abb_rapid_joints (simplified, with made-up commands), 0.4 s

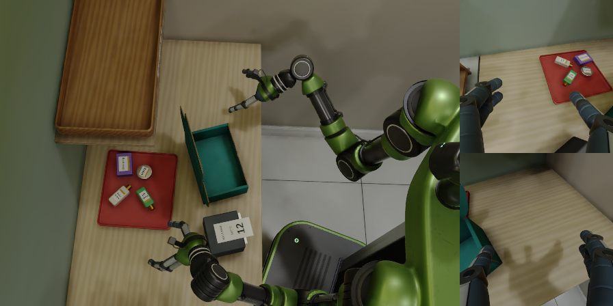R joints 34 3 115 59 -98 58, 561 -359 972, 74 0 -67, 0 -100 0, 126, tips 0 -75 146, 12 74 147, -12 74 147. L joints 11 4 127 47 -91 81, 584 217 1041, 73 1 -68, 1 -100 0, 103, tips 0 61 146, 12 -59 147, -12 -59 147. Torso joints 627. Base. Camera 389 442 2468, 8 -36 -93, -93 -35 6
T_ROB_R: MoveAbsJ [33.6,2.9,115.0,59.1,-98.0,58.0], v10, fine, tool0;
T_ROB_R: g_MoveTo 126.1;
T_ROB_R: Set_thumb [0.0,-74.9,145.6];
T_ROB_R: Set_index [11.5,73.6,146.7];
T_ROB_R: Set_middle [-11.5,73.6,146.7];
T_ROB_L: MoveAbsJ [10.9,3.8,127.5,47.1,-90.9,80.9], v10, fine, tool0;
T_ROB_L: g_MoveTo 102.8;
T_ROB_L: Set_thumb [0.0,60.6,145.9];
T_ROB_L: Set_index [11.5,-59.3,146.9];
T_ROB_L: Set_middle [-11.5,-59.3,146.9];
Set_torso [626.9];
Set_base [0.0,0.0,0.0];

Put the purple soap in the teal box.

T_ROB_R: MoveAbsJ [33.6,2.9,115.0,59.2,-98.0,57.9], v10, fine, tool0;
T_ROB_L: MoveAbsJ [-2.8,11.5,111.6,35.7,-78.5,89.2], v300, fine, tool0;
T_ROB_L: g_MoveTo 86.9;
T_ROB_L: Set_thumb [0.0,48.7,145.7];
T_ROB_L: Set_index [11.5,-49.9,146.7];
T_ROB_L: Set_middle [-11.5,-49.9,146.7];
Set_base [0.0,-0.1,0.0];
